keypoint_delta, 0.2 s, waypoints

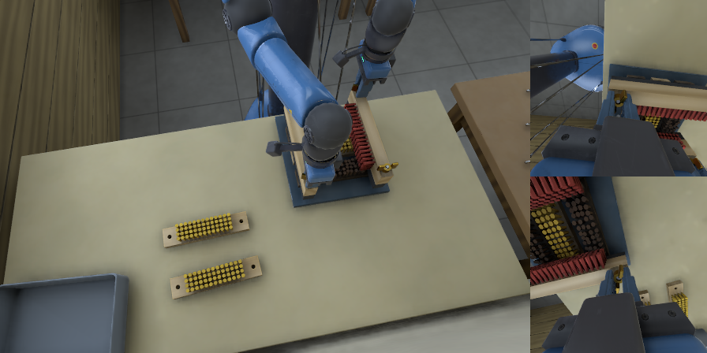R 97 660 272, 0 100 0, 9 0 -100, 17. L 241 660 523, 0 100 0, 10 0 -100, 17. Base. Camera 789, -1 92 39, 100 1 0

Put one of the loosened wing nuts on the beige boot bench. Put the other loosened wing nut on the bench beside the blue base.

R500497500502501483498501517 L500498500498501516502500483 B500500500
